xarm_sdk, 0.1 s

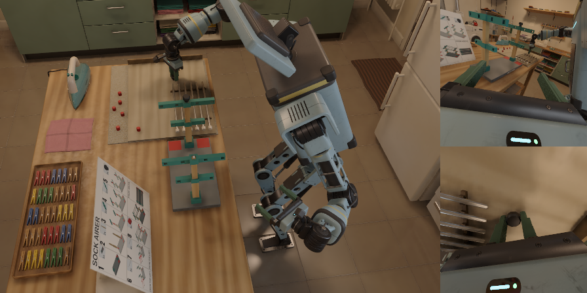R 508 -470 26, 0 0 -100, 49 -87 0, 29. L 214 422 186, 56 -83 -1, -83 -56 0, 110. Base. Camera 519 1189 1384, -10 -65 -76, -99 13 2
right.set_servo_cartesian([507.6, -469.9, 25.9, 179.7, -0.1, 29.4])
right.set_gripper_position(221)
left.set_servo_cartesian([214.4, 422.1, 185.6, -161.5, -89.6, -74.6])
left.set_gripper_position(850)
base.move(0.0, 0.0, 0.0)

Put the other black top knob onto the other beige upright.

right.set_servo_cartesian([507.6, -469.9, 38.8, 179.7, -0.1, 29.3])
right.set_gripper_position(4)
left.set_servo_cartesian([214.4, 422.1, 185.4, -161.8, -89.6, -74.3])
base.move(0.0, -0.1, 0.0)
